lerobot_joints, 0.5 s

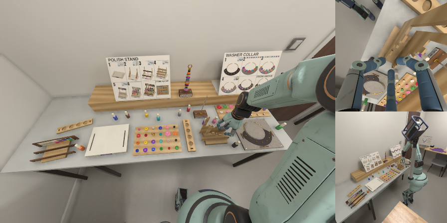R joints 8 20 121 2 33 -24, 402 -60 957, 0 0 -100, 97 25 0, 29, tips 0 -23 146, 20 11 146, -19 11 146. Torso joints 307. Base. Head 9 53. Camera 43 222 1551, 59 10 -80, 16 -99 0
{"j1.pos": 8.4, "j2.pos": 20.4, "j3.pos": 120.9, "j4.pos": 1.6, "j5.pos": 33.1, "j6.pos": -24.3, "grip.pos": 20, "thumb_x.pos": 0.0, "thumb_y.pos": -22.6, "thumb_z.pos": 146.3, "index_x.pos": 19.5, "index_y.pos": 10.7, "index_z.pos": 146.3, "middle_x.pos": -19.2, "middle_y.pos": 11.1, "middle_z.pos": 146.3, "t1.pos": 307.2, "forward.pos": 0.0, "left.pos": 0.0, "turn_left.pos": 0.0, "pan.pos": 9.5, "tilt.pos": 53.3}

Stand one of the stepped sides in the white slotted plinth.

{"j1.pos": 8.5, "j2.pos": 22.7, "j3.pos": 121.3, "j4.pos": 1.8, "j5.pos": 30.4, "j6.pos": -24.2, "grip.pos": 21, "thumb_x.pos": 0.0, "thumb_y.pos": -22.6, "thumb_z.pos": 146.2, "index_x.pos": 19.8, "index_y.pos": 11.0, "index_z.pos": 146.4, "middle_x.pos": -19.4, "middle_y.pos": 11.4, "middle_z.pos": 146.4, "t1.pos": 307.1, "forward.pos": 0.0, "left.pos": 0.0, "turn_left.pos": 0.0, "pan.pos": 9.5, "tilt.pos": 53.3}
